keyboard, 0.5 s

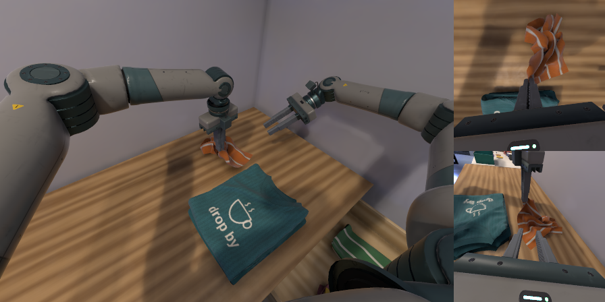R 171 450 577, -81 57 -16, -22 -4 97, 35. L -27 476 495, -1 100 6, 75 -3 67, 2. Base. Head -18 45. Camera 1436, 0 71 70, 100 0 0

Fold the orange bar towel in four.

L> a35 r70 w14 i3 q9 l1 x2
